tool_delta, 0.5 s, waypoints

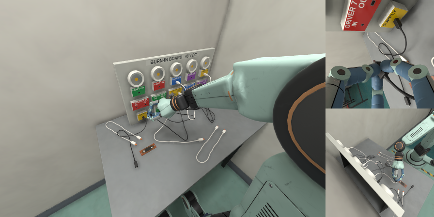R -63 370 411, -74 61 28, 41 74 -53, 6, tips 0 -7 142, 12 3 144, -12 3 144. Base. Head -31 39. Camera 1344, 0 63 78, 100 0 0

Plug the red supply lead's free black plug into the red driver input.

R509464565513527530494t500506497i480495489m520494489 E500500
